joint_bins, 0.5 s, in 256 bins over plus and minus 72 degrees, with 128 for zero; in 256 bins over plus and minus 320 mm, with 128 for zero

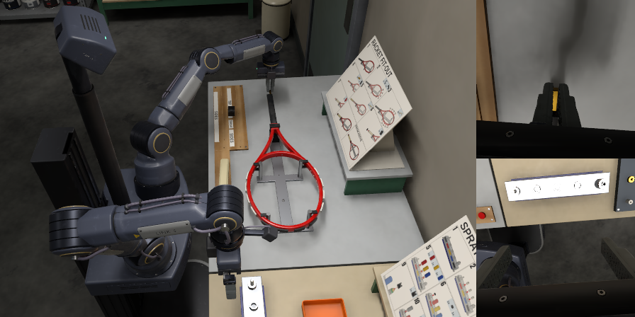R joints -46 -14 -43 88 -31 103 -3, 307 -386 345, 0 0 -100, 0 -100 0, 110. L joints 44 52 16 35 -29 82 56, 509 620 80, -1 0 -100, 100 0 -1, 6. Torso joints 522. Base. Camera 322 -901 1231, 2 70 -72, 100 -5 -3

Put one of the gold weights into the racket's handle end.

128 128 128 128 128 128 128 255 128 126 128 132 128 126 130 0 128 128 128 128
